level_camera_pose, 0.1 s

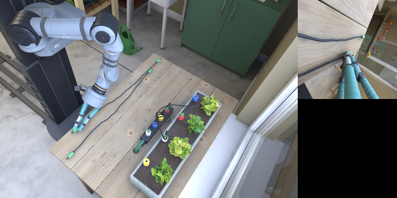R -283 953 494, -49 65 -58, 45 -38 -81, 14. Base. Camera 973, 4 82 57, 100 -5 0
R429738374451565442545462419014 B500500500

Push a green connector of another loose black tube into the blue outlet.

R429736373451565442544461419000
